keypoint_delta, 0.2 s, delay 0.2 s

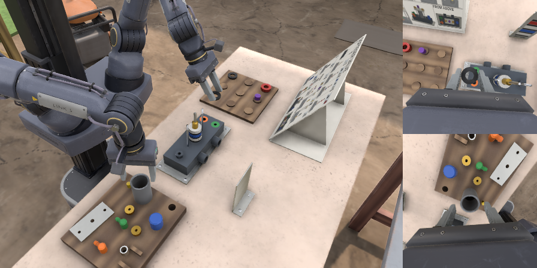R -157 674 473, 0 100 0, -100 0 4, 66. L 51 646 777, 44 87 -23, -47 0 -88, 39. Base. Camera 806, 1 73 68, 100 -1 0

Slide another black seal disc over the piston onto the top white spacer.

L453466426499501506494501483 B500500500
